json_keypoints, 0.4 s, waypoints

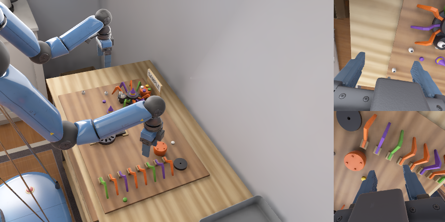R 548 -280 128, 0 0 -100, -79 -61 0, 54. L 565 302 166, 0 0 -100, 0 -100 0, 94. Camera 117 -1018 1119, 40 62 -67, 88 -45 12
{"right": {"points": [548.0, -279.7, 248.3, 577.3, -257.1, 128.3, 518.5, -302.0, 128.3]}, "left": {"points": [564.8, 302.0, 286.0, 564.8, 245.0, 166.0, 564.8, 359.0, 166.0]}}

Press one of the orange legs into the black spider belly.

{"right": {"points": [508.3, -298.3, 202.0, 529.8, -297.7, 82.0, 487.1, -298.4, 81.9]}, "left": {"points": [564.8, 302.4, 285.6, 565.2, 245.4, 165.7, 564.2, 359.4, 165.6]}}
